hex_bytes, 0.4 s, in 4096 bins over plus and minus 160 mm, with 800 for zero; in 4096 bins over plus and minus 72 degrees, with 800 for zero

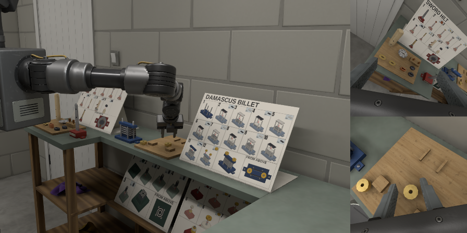R -25 418 1442, -7 78 62, 99 0 11, 42. L -836 130 1723, 60 64 48, 79 -36 -50, 110. Base. Camera 1306, 0 23 97, 100 -1 0

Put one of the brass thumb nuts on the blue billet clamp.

7E67FD8117F08028199F4800800800800800800000800800800
